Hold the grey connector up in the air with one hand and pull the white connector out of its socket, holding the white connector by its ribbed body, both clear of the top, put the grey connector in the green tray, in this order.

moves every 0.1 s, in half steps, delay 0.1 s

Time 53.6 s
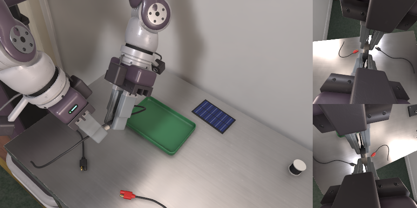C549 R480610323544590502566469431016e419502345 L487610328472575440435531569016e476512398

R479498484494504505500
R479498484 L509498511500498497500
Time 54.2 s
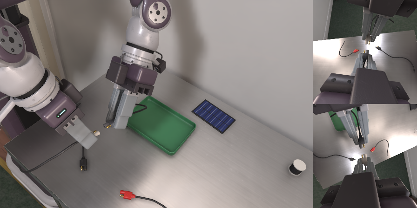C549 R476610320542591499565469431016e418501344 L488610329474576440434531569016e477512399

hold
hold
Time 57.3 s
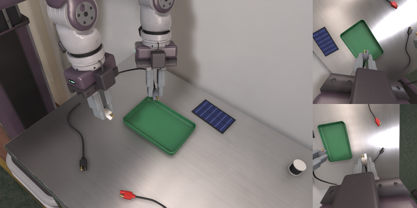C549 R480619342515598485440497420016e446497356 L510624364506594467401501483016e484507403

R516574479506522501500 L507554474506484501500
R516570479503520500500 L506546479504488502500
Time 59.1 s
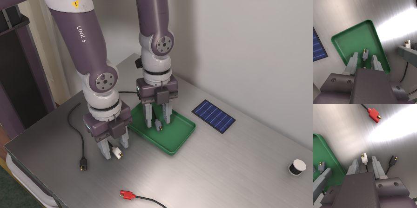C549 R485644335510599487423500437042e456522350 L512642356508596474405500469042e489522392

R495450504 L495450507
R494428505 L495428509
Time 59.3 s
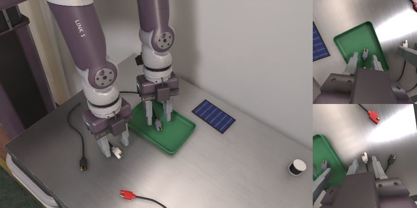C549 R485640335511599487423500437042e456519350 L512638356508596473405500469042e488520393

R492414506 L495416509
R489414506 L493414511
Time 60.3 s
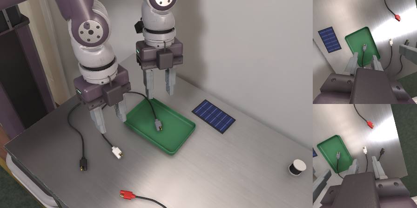C549 R484618336510599487423500437042e450498352 L512616359508596474405500469042e486498396

hold
hold
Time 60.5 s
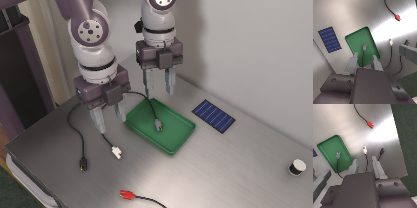C549 R484618337510599487423500437042e450498352 L512616359508596474405500469042e486498396

hold
hold
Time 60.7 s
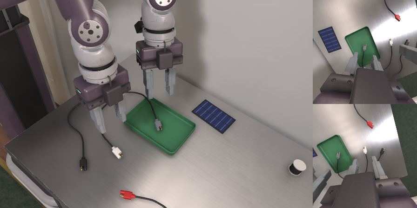C549 R484618337510599487423500437042e450498352 L512616359508596474405500469042e486498396

hold
hold
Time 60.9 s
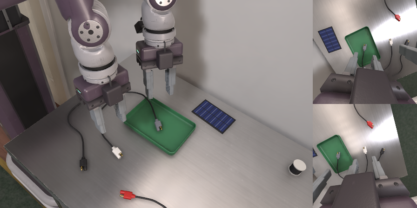C549 R484618337510599487423500437042e450498352 L512616359508596474405500469042e486498396

hold
hold
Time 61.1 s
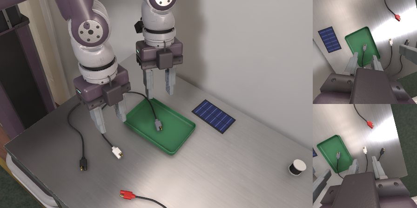C549 R484618337510599487423500437042e450498352 L512616359508596474405500469042e486498396

done
